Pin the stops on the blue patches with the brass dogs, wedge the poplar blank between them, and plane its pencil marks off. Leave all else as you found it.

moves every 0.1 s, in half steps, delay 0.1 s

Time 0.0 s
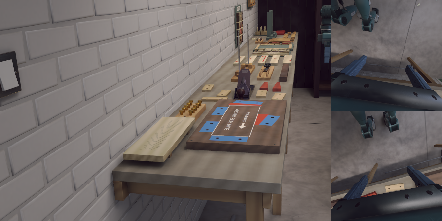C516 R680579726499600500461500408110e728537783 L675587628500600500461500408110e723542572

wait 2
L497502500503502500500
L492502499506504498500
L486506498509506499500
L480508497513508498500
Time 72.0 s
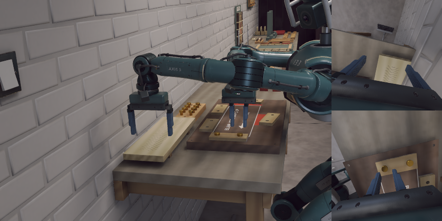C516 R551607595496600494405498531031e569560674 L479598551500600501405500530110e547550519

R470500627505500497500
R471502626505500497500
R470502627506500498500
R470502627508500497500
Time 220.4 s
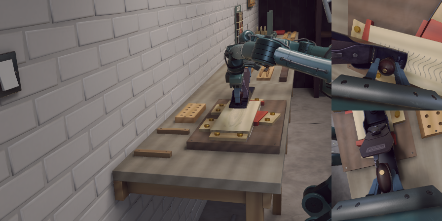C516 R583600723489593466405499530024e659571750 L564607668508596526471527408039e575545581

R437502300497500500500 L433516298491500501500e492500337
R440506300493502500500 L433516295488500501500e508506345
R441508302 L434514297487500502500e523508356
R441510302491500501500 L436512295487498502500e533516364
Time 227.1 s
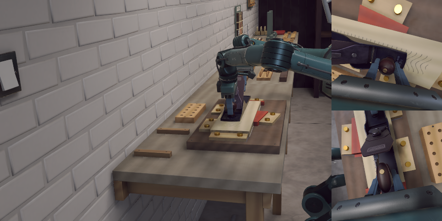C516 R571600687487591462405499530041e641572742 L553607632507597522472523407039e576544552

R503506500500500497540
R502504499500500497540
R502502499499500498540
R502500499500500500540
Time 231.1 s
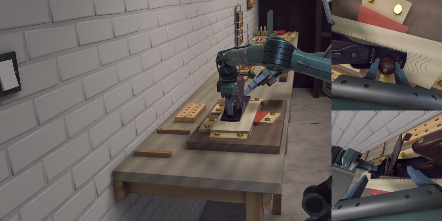C516 R571594659417549474497543590110e643581742 L553607632507597521472523407039e576543552

R479514466e462506473
R484512477
R486508488
R488508494
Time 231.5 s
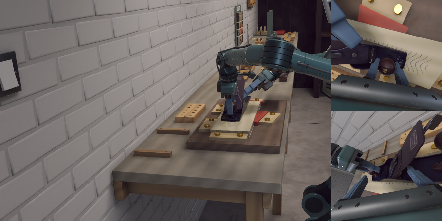C516 R567597654417549474497543590110e637582737 L553607632507597521472523407039e576544552

R488508496
R490506497
R490506497500500500500
hold
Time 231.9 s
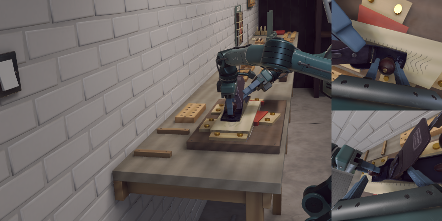C516 R566597653417550475498542591110e636583736 L553607632507597521472523407039e576544552

hold
hold
R495508496
R498510497
hold
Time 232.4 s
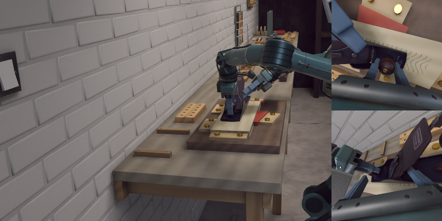C516 R566597653417550476499541591110e635583736 L553607632507597522472523407039e576544552

R498510497
hold
hold
hold
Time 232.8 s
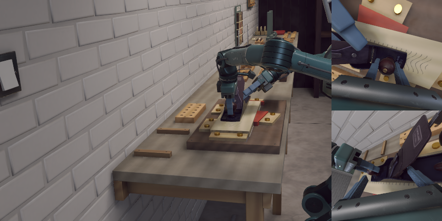C516 R567598653417550476498541591110e635583736 L553607632507597522472523407039e576544552

hold
hold
R499502498 L500498497
R504498502 L500496497
R512492506
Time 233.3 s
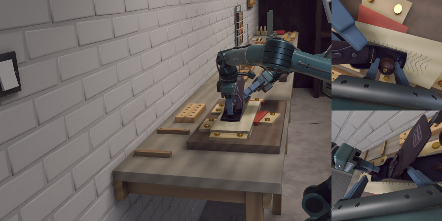C516 R567598653417550476498542591110e636583737 L553607632507597521472523407039e576544552

R522486514
R532482531
R541480547
R541480552
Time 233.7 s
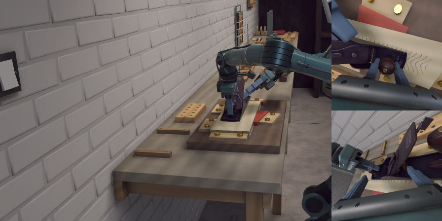C516 R573595659417550474498543590110e644581742 L553607632507597521472523407039e576544552

R537482545e565478537
R521488527
hold
hold
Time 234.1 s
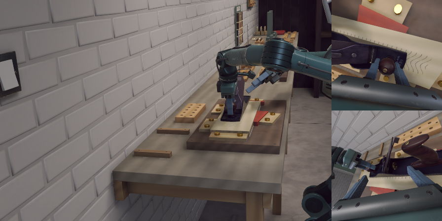C516 R578592665417549474497543590110e653578747 L553607632507597521472523407039e576544552

R500500500
hold
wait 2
R519488509510482497460
R540474518523460494460
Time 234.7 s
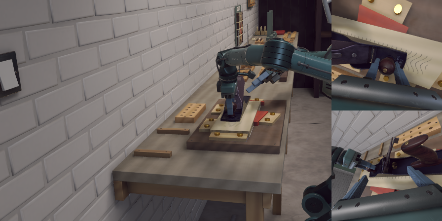C516 R579592666419551472494540591109e655577748 L553607632507597521472523407039e576544552

R556462527530446494460
R558460530533438491460
R549462534535434490463
R532466539536432492500
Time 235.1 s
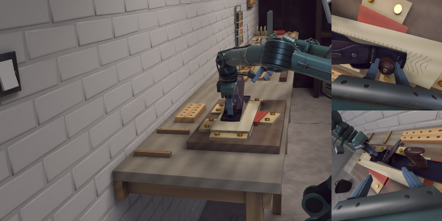C516 R591583673441566453452518586069e670568753 L553607632507597521472523407039e576544552

R501476550537432491500
R473484563537432491500
R447494574536432489500
R432500577537434491500
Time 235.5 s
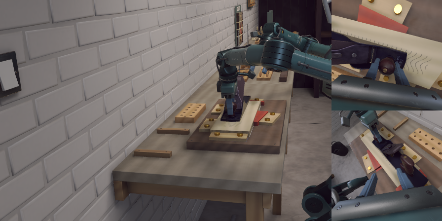C516 R586580685467580450421505561054e661566750 L553607632507597521472522407039e576544552

R432504570533442491500e405476462
R441504559528452495500e419474462
R467504536518472497500e457482477
R488504514e480494489
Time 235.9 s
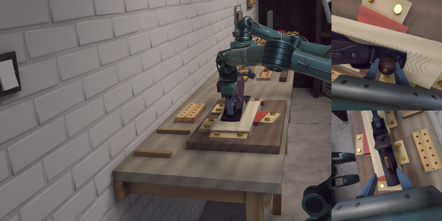C516 R575580697487590458405501531054e646562744 L553607632507597521472522407039e576544552

Re496498498
hold
hold
hold
R496530488503498500500
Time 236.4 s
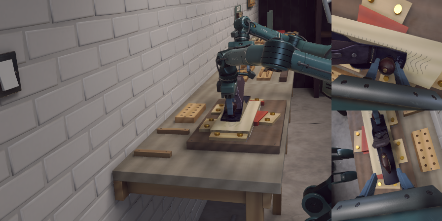C516 R574580697487590459405500531054e645562744 L553607632507597521472522407039e576544552

R492560474
R488586462
R488592459500498500500
R492580464
